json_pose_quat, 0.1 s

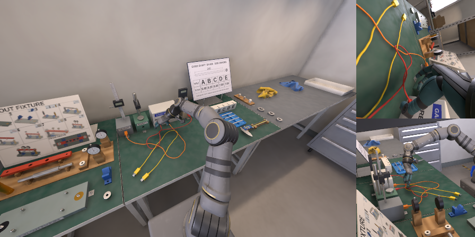R 585 -24 68, 42 0 -91, 0 100 0, 49, tips 14 2 101, 15 82 103, 3 45 89. Base. Camera 18 122 594, 71 -33 -63, -42 -91 0
{"arm": {"position": [0.585, -0.024, 0.068], "rotation": [0.214, -0.002, 0.977, -0.001], "gripper": 0.049, "thumb": [0.014, 0.002, 0.101], "index": [0.015, 0.082, 0.103], "middle": [0.003, 0.045, 0.089]}, "base": [0.000, 0.000, 0.000]}

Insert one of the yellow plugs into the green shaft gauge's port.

{"arm": {"gripper": 0.081, "thumb": [0.015, -0.010, 0.103], "index": [0.020, 0.088, 0.105], "middle": [0.004, 0.087, 0.105]}}
